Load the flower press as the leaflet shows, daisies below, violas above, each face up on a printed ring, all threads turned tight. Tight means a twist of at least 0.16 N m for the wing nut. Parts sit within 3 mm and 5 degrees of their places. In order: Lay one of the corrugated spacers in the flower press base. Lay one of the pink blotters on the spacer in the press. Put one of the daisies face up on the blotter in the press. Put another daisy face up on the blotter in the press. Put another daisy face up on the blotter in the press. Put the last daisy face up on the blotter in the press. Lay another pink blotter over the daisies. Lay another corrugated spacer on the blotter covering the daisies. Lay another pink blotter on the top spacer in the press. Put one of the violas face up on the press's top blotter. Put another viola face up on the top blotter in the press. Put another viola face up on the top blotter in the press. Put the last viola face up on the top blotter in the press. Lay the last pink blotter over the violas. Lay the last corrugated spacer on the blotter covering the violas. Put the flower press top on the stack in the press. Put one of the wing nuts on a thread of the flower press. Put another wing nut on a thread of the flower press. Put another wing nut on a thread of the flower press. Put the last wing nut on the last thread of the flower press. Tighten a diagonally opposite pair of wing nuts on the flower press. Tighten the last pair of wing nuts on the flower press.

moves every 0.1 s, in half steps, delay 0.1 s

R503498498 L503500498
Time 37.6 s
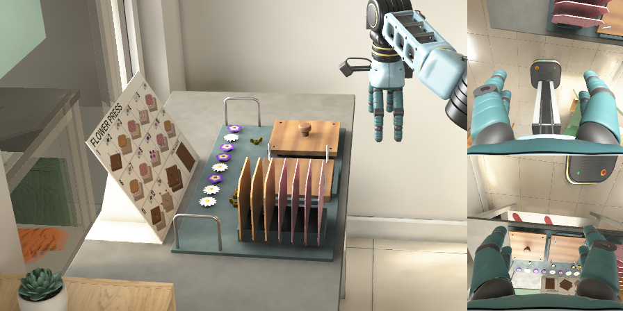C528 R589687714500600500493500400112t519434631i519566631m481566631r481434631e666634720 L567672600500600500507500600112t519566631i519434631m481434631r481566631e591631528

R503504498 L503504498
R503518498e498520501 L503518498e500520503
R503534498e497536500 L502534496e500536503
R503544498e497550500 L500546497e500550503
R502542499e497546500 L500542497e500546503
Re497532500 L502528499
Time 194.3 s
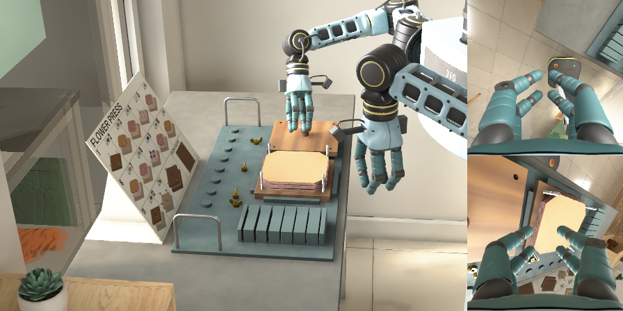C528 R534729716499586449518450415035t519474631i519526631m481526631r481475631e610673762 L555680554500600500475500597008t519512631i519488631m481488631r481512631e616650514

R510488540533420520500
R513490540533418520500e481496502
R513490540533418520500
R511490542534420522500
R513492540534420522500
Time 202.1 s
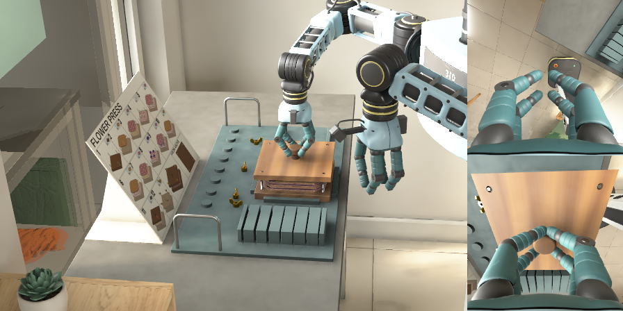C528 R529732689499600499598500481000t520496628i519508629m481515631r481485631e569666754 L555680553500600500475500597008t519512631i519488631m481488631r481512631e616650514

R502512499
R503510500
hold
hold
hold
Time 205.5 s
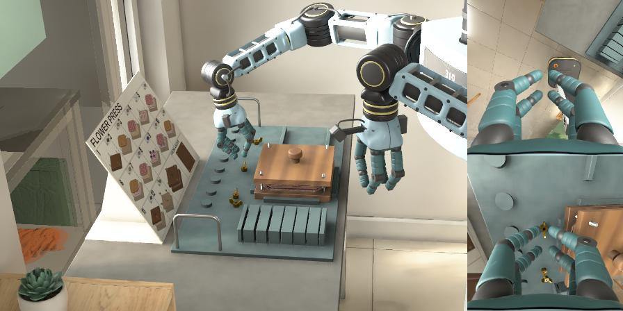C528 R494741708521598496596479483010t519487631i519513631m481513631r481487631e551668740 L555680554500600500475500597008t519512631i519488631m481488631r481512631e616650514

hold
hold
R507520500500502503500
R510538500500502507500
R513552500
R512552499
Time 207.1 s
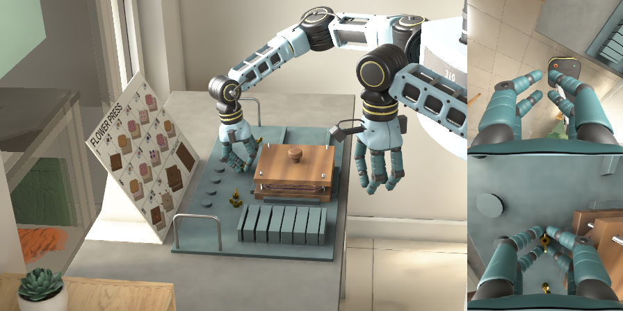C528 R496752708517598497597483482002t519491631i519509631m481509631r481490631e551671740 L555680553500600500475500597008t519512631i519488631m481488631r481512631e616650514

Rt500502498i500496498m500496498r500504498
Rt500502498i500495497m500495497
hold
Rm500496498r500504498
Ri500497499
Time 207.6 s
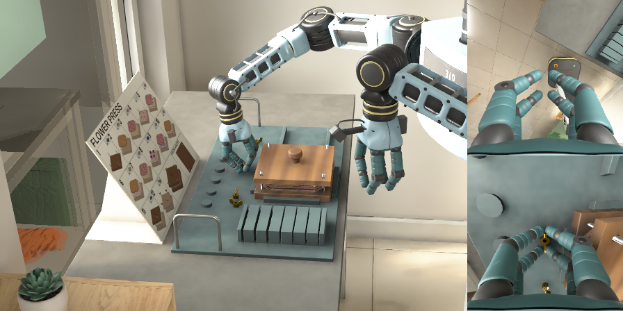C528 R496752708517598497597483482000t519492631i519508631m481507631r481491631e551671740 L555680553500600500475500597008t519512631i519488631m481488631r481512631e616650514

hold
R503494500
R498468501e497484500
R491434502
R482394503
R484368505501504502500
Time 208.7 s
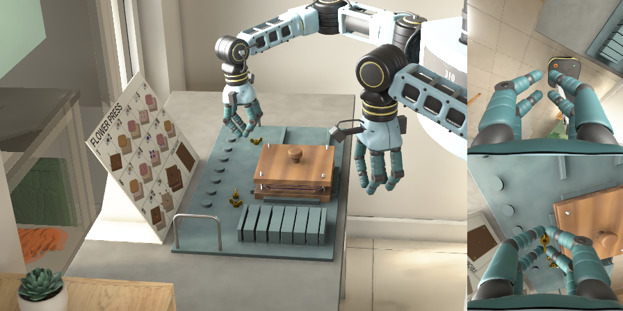C528 R500726709509600496589491454000t519493631i519508631m481507631r481491631e560664748 L555680553500600500475500597008t519512631i519488631m481488631r481512631e616650514

R588512511504608505500
R563534507501580502500
R539546505500550500500
R518540504499524498500
R508524501
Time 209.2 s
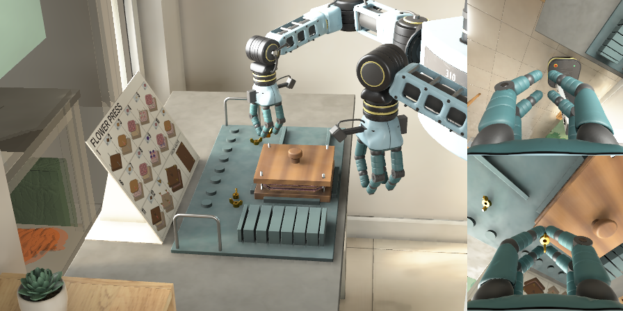C528 R513730711502600496550495414000t519493631i519508631m481507631r481491631e574666757 L555680553500600500475500597008t519512631i519488631m481488631r481512631e616650514

hold
hold
R503500500
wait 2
R503504500
R504510499
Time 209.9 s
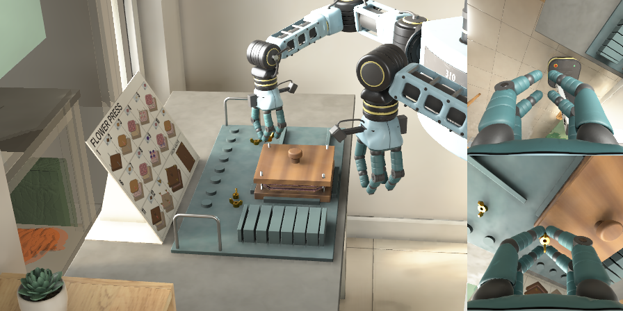C528 R514732711503600495548494412000t519493631i519508631m481507631r481491631e575666757 L555680553500600500475500597008t519512631i519488631m481488631r481512631e616650514

R504514499
R504514499
hold
hold
hold
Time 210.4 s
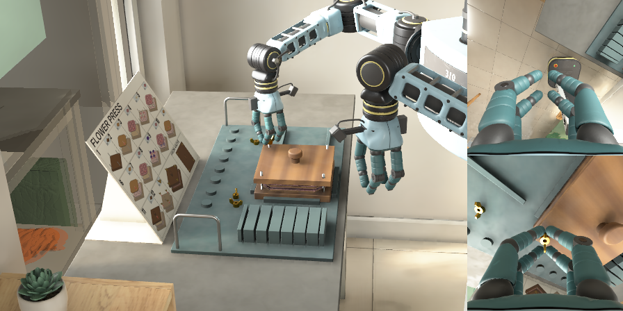C528 R514735711503600495548494412000t519493631i519508631m481507631r481491631e575666757 L555680553500600500475500597008t519512631i519488631m481488631r481512631e616650514

hold
R502500499t500504498i500494497m500495498r500507497
R500502500i500493497m500494497r500508497
Rt500501499i500498499m500498499r500502499
Rt500498500i500502500m500501500r500498500
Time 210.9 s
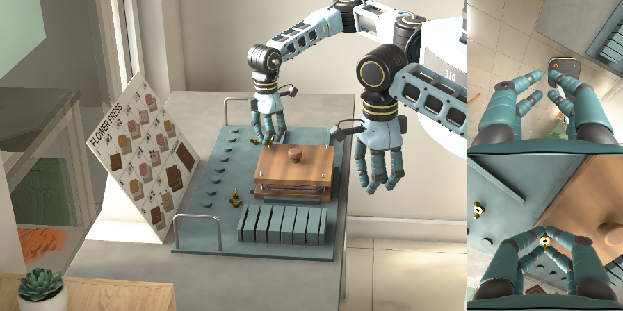C528 R514735711503600495548494412000t519493631i519508631m481507631r481492631e575666757 L555680554500600500475500597008t519512631i519488631m481488631r481512631e616650514

R503500500t500496500i500504500m500503500r500496500
Rt500495500i500505500m500505500r500495500
hold
Rr500498500
hold
R502494499m500501500
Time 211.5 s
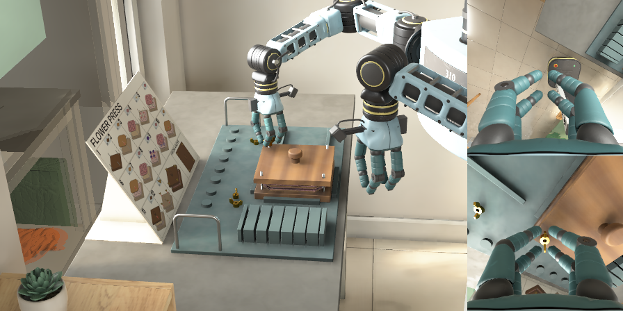C528 R514735711503600495548494412010t519487631i519513631m481513631r481486631e575666757 L555680553500600500475500597008t519512631i519488631m481488631r481512631e616650514

R502468499
R496442491500496500500
R470436460498474494500
R439446423494450489500e400478445 Le500500500
R411468389494428485500
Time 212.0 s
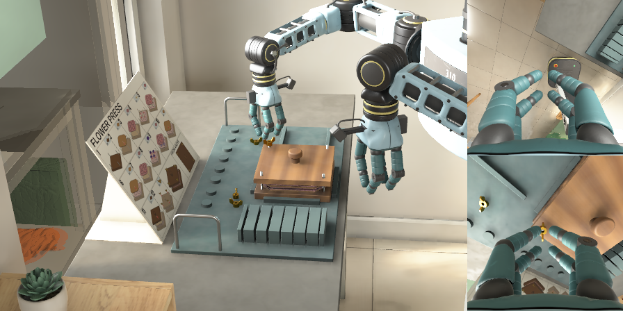C528 R512728709504600495553493415010t519487631i519513631m481513631r481486631e574666756 L555680554500600500475500597008t519512631i519488631m481488631r481512631e616650514

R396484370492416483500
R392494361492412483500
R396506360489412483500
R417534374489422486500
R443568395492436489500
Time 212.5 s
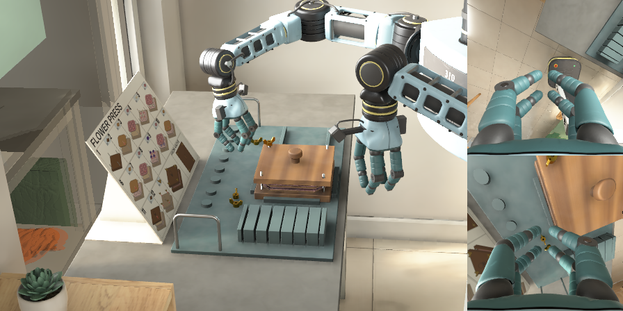C528 R492726685520598496588480456010t519487631i519513631m481513631r481486631e546662734 L555680553500600500475500597008t519512631i519488631m481488631r481512631e616650514

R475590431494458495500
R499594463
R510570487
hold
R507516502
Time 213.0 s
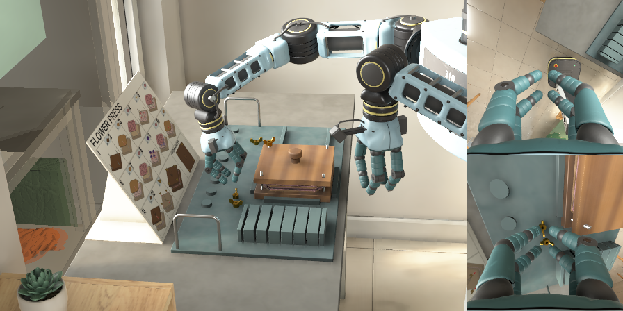C528 R487740673525597498594475479010t519487631i519513631m481513631r481486631e537670715 L555680553500600500475500597008t519512631i519488631m481488631r481512631e616650514

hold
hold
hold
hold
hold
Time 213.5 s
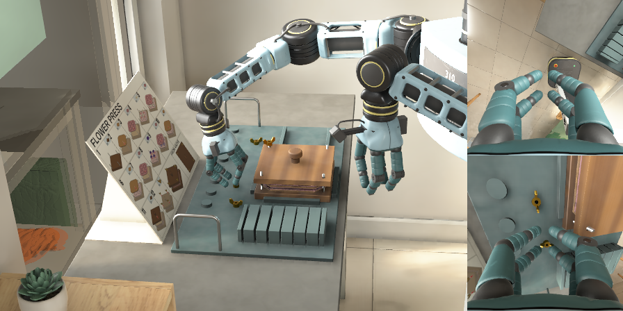C528 R488742673524597498595476479010t519487631i519513631m481513631r481486631e537670716 L555680553500600500475500597008t519512631i519488631m481488631r481512631e616650514

hold
R496472501
R490446503501500502500
R488412514500500510500
R492406526501500517500
R505456534500502523500
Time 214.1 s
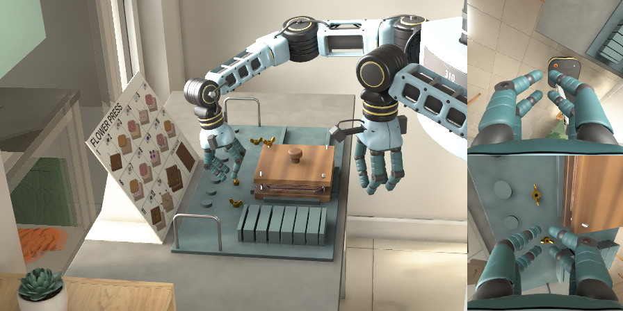C528 R486736674523597498595477478010t519487631i519513631m481513631r481486631e537668716 L555680553500600500475500597008t519512631i519488631m481488631r481512631e616650514

R518524534500502523500
R521572524e520516540
R518582514499500508500
R511558504
R507532500
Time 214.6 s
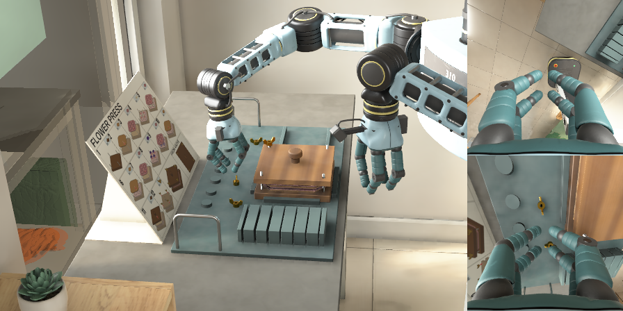C528 R488737679511599498597489478010t519487631i519514631m481513631r481486631e541666726 L555680554500600500475500597008t519512631i519488631m481488631r481512631e616650514

hold
hold
hold
hold
hold
R507498522502494506500
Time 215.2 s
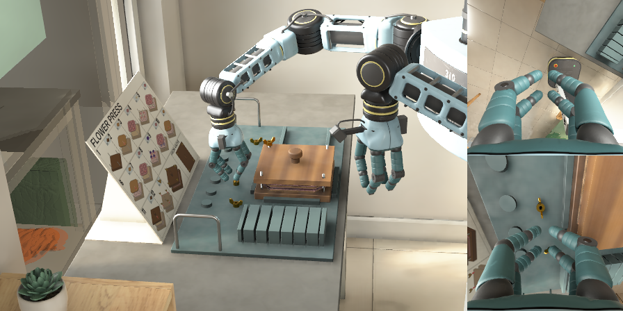C528 R488741679510599498597489478010t519487631i519514631m481513631r481486631e541668726 L555680553500600500475500597008t519512631i519488631m481488631r481512631e616650514

R511498544502486513500
R514498562503480518500
R516498564503480518500
R513498548501484512500
R508500527
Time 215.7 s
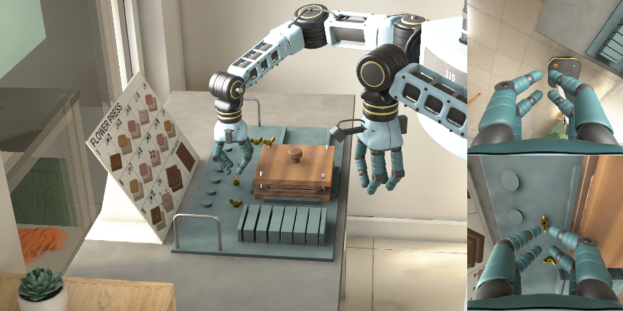C528 R490741688502600500599498487010t519487631i519514631m481513631r481486631e546667734 L555680553500600500475500597008t519512631i519488631m481488631r481512631e616650514

hold
hold
hold
hold
hold
R501520502
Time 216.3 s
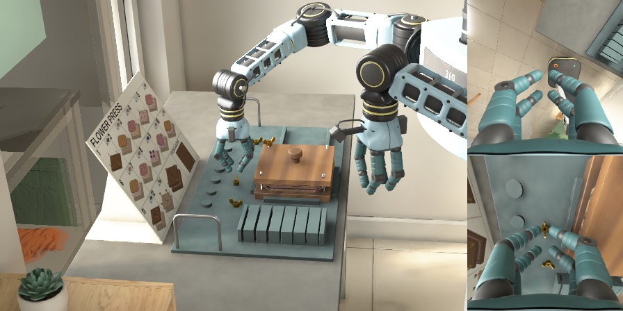C528 R490741690500600500599500490010t519487631i519514631m481513631r481486631e548667737 L555680553500600500475500597008t519512631i519488631m481488631r481512631e616650514

R501540502
R501554502
R501554502
R501542502
R501528502
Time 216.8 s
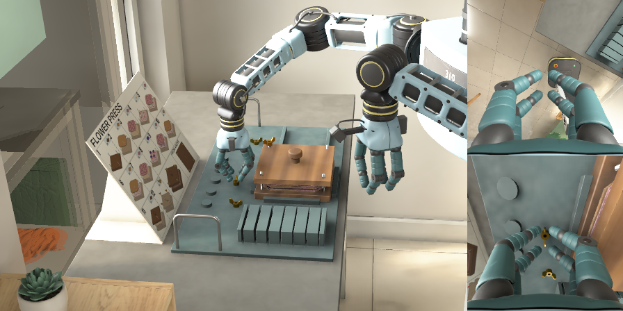C528 R490749690501600500599499490010t519487631i519514631m481513631r481486631e547669735 L555680553500600500475500597008t519512631i519488631m481488631r481512631e616650514

hold
hold
hold
Rt500504500i500496500m500495500r500505500
hold
Rt500504500i500496500
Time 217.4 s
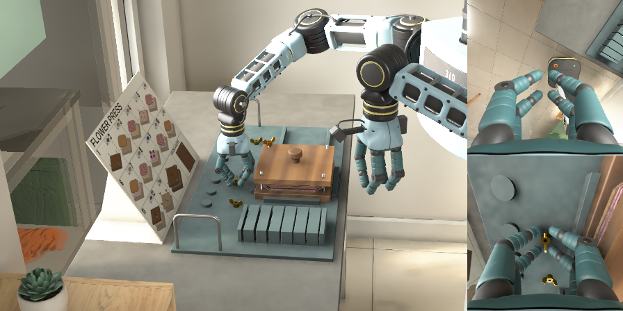C528 R490752690500600500599500490009t519488631i519513631m481513631r481487631e547671735 L555680553500600500475500597008t519512631i519488631m481488631r481512631e616650514

Rt500504500i500496500m500495500r500505500
Rt500504500i500496500m500495500r500505500
Rt500504500i500496500m500499500r500501500
Rt500502499i500496498m500496498r500504498
hold
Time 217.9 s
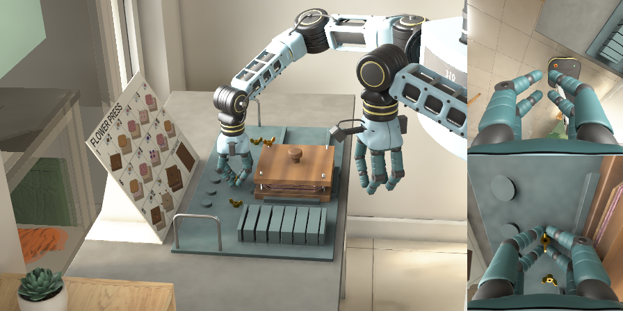C528 R490752690500600500599500490000t519493631i519509632m481509632r481491632e547670735 L555680553500600500475500597008t519512631i519488631m481488631r481512631e616650514

R502500499m500495498r500505498
hold
Ri500497499r500504498
hold
hold
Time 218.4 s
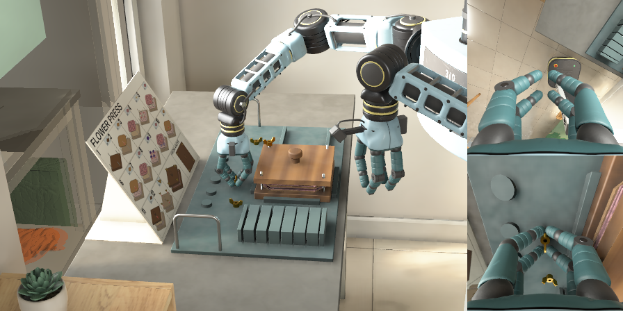C528 R490752690500600500599500490000t519493631i519508631m481508631r481492631e547671735 L555680553500600500475500597008t519512631i519488631m481488631r481512631e616650514

R503466500
R503430500
R503386500
R506362495e512452516 Le498498501
R531368471500504500500
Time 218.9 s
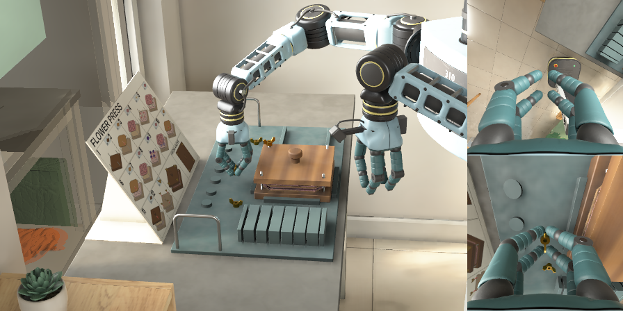C528 R490741690500600500599500490000t519493631i519509631m481508631r481491631e548668737 L555680553500600500475500597008t519512631i519488631m481488631r481512631e616650514

R559394442500508500500
R587440416502512499500
R597480406502514499500
R578520424
R551544451
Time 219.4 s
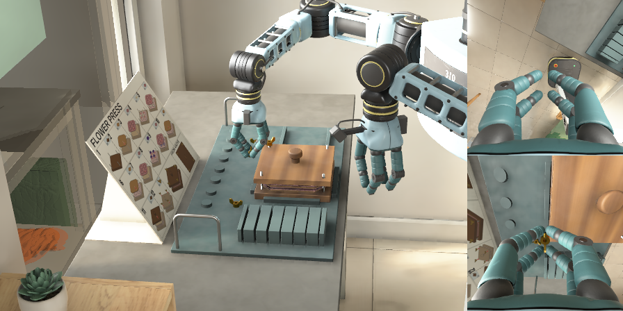C528 R502726678499600500599501484000t519493631i519509631m481508631r481491631e549662738 L555680553500600500475500597008t519512631i519488631m481488631r481512631e616650514

R526542478
hold
R506510498
hold
R503500500
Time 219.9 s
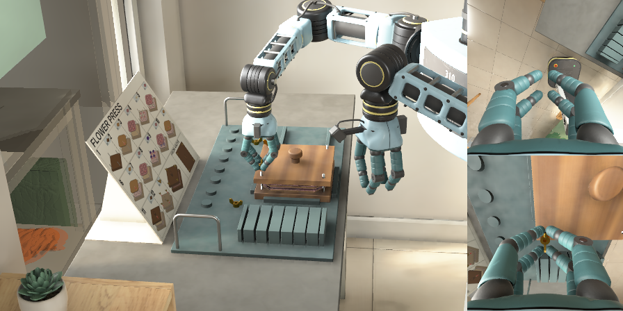C528 R507732673500600500598500482000t519493631i519509631m481508631r481491631e548663737 L555680553500600500475500597008t519512631i519488631m481488631r481512631e616650514

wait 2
R501506502
R501510502
R501514502500502500500
R501514502
hold
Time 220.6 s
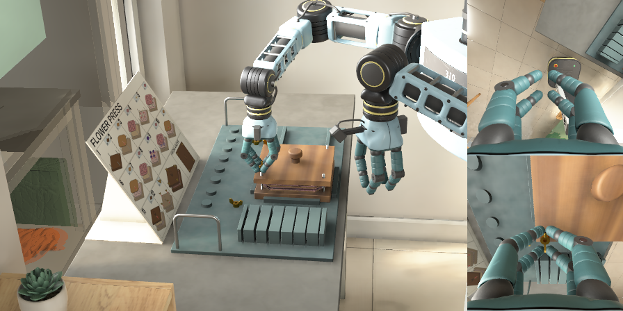C528 R507734674500600500598500482000t519493631i519509631m481508631r481491631e548664736 L555680553500600500475500597008t519512631i519488631m481488631r481512631e616650514

hold
hold
hold
R503500500t500503499i500495498m500494497r500506498
R503502500t500504498i500493497m500493497r500507497
Rt500501499i500498499m500498499r500502499
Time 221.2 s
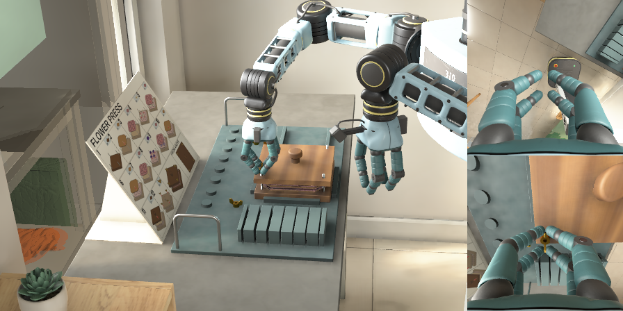C528 R507735674500600500598500481000t519493631i519508631m481508631r481492631e548664736 L555680553500600500475500597008t519512631i519488631m481488631r481512631e616650514

Rt500499500i500502500m500502500r500499500
Rt500496500i500504500m500504500r500496500
Rt500495500i500505500m500505500r500495500
Rr500496500
Ri500502500m500503500r500498500
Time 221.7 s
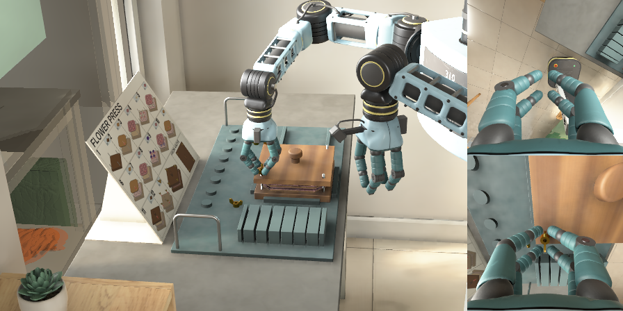C528 R507735674500600500598500481007t519489631i519512631m481511631r481488631e548665736 L555680553500600500475500597008t519512631i519488631m481488631r481512631e616650514

hold
R501494502
R501472502500498500500
R499448498500494500500
R490438493499474498500
R478444487499450498500e488480484
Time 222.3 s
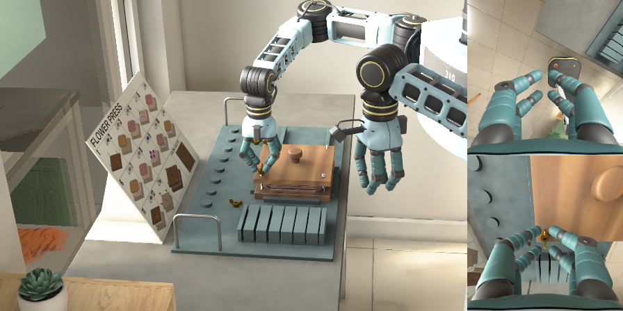C528 R507732674500600500598500482010t519487631i519513631m481514631r481487631e548664737 L555680553500600500475500597008t519512631i519488631m481488631r481512631e616650514

R468462481497430500500e481482472 Le497502500
R464480479497418500500
R463492478497414500500
R460496477497412500500
R462498476497412500500
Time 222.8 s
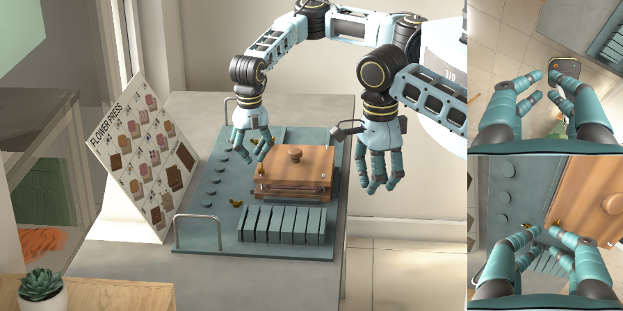C528 R501725670501600499597499525010t519487631i519513631m481514631r481487631e545661732 L555680553500600500475500597008t519512631i519488631m481488631r481512631e616650514

R462498476497412500500
R462500476498412501500
R463508478498414501500
R468538481498424501500
R475570484497438500500
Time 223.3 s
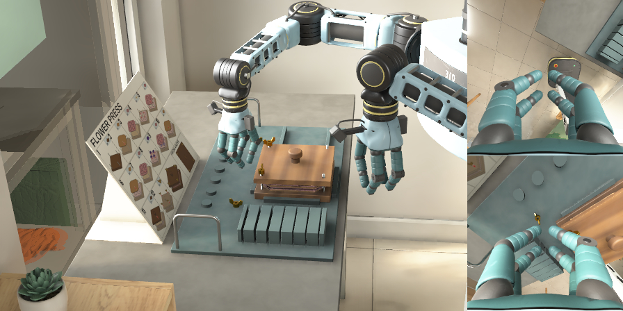C528 R493725666503600499567499575010t519487631i519513631m481514631r481487631e540662725 L555680553500600500475500597008t519512631i519488631m481488631r481512631e616650514

R487590490498460501500
R495590494
R502566499
hold
hold
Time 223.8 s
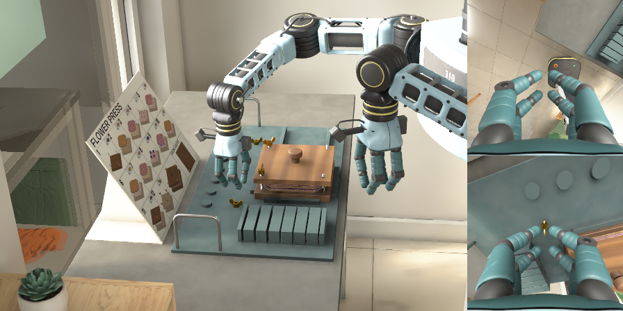C528 R489739663504600499543499590010t519487631i519513631m481514631r481487631e538668719 L555680553500600500475500597008t519512631i519488631m481488631r481512631e616650514

hold
hold
hold
hold
R502520499500498500500
R502540499500496500500
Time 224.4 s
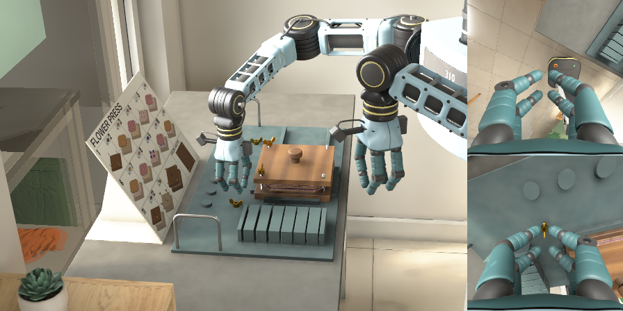C528 R490741663503600499543500590010t519487631i519513631m481514631r481487631e538669720 L555680553500600500475500597008t519512631i519488631m481488631r481512631e616650514

R503554498e495518484
R503554498
R503542498
R503528500
hold
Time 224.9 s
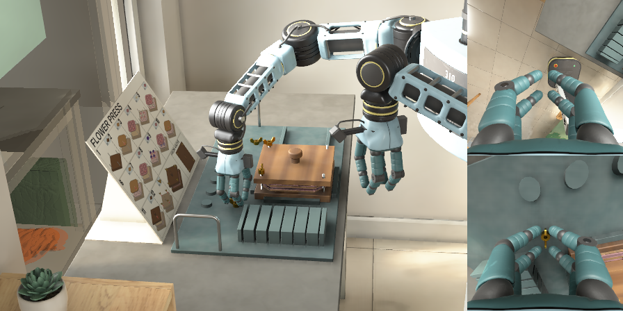C528 R490751663503600499542499591010t519487631i519513631m481514631r481487631e537672717 L555680553500600500475500597008t519512631i519488631m481488631r481512631e616650514

hold
hold
Rt500504500i500496500m500495500r500505500
hold
Rt500504500i500496500m500495500r500505500
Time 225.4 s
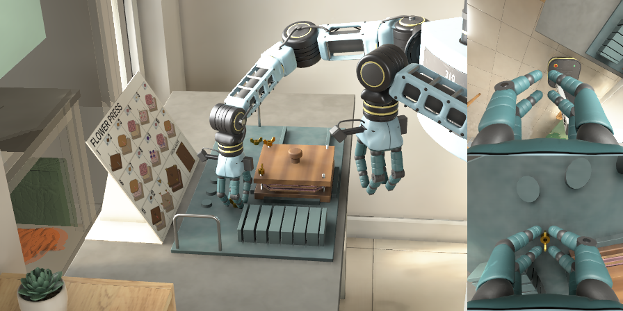C528 R490752663503600499542500591007t519489631i519512631m481512631r481488631e537673717 L555680553500600500475500597008t519512631i519488631m481488631r481512631e616650514

Rt500504500i500496500m500495500r500505500
Rt500504500i500496500m500495500r500505500
Rt500499500i500499500m500499499r500501499
Rt500501499i500496498m500495497r500505497
hold
R503500500i500497498m500496498
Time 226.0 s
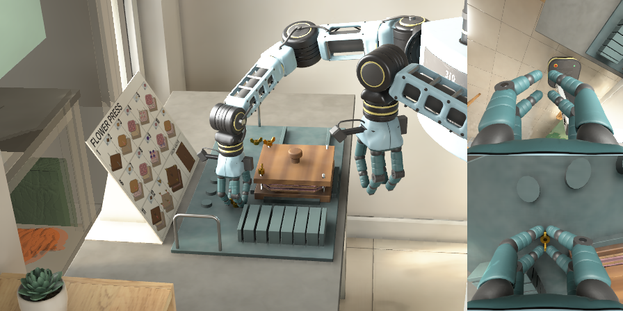C528 R490752663503600499542500591001t519491631i519509631m481509631r481492631e537673717 L555680553500600500475500597008t519512631i519488631m481488631r481512631e616650514

Rt500502499i500498499r500504499
hold
hold
R501468502
R500436503
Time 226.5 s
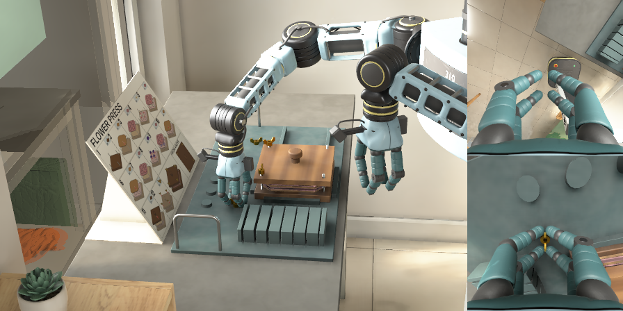C528 R490752663503600499542500591001t519492630i519508631m481508631r481492631e537673717 L555680553500600500475500597008t519512631i519488631m481488631r481512631e616650514

R497396502
R500372503
R500372503
R500386503
R501424502
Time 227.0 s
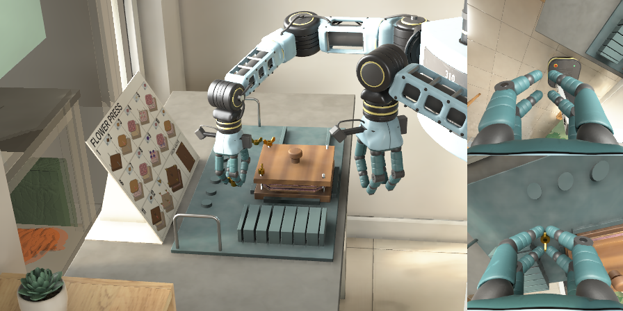C528 R489734663502600499542500591001t519492630i519508631m481508631r481492631e538666720 L555680553500600500475500597008t519512631i519488631m481488631r481512631e616650514

R500458500
hold
hold
hold
hold
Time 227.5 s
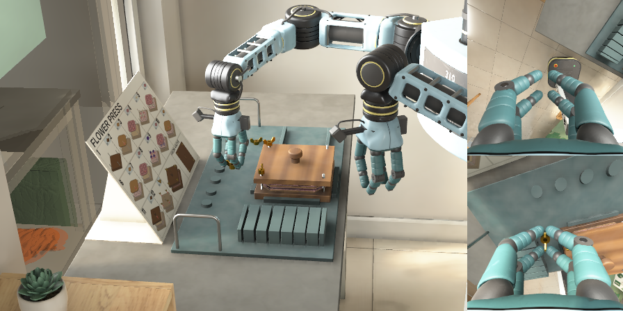C528 R489725663503600499542500591001t519492630i519508631m481508631r481492631e538662721 L555680553500600500475500597008t519512631i519488631m481488631r481512631e616650514

B500500496
B501500484
B502500467
B504499451
R501500504 B504499439
